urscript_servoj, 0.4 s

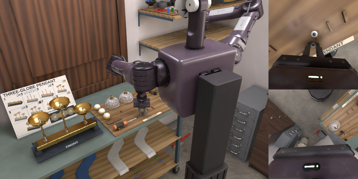R joints -23 129 23 109 -76 32 156, 423 -370 364, -7 -3 -100, 48 88 -6, 110. L joints 81 5 -126 69 -52 3 -49, 486 34 21, 0 0 -100, -47 -88 0, 19. Torso joints 854. Base. Camera -640 595 933, 79 -36 -49, -43 -90 -4
servoj([-0.4090, 2.2519, 0.3981, 1.9037, -1.3265, 0.5571, 2.7286]) # right
rq_move(0) # right
servoj([1.4168, 0.0847, -2.1959, 1.2101, -0.9147, 0.0594, -0.8622]) # left
rq_move(211) # left
set_torso([0.854])
set_base([0.000, 0.000, 0.0000])

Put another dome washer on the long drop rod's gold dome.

servoj([-0.4096, 2.2504, 0.3977, 1.9060, -1.3251, 0.5547, 2.7308]) # right
servoj([1.4547, 0.1003, -2.1927, 1.2577, -0.9287, 0.0653, -0.8372]) # left
rq_move(254) # left
set_torso([0.856])
set_base([0.000, 0.000, -0.0004])
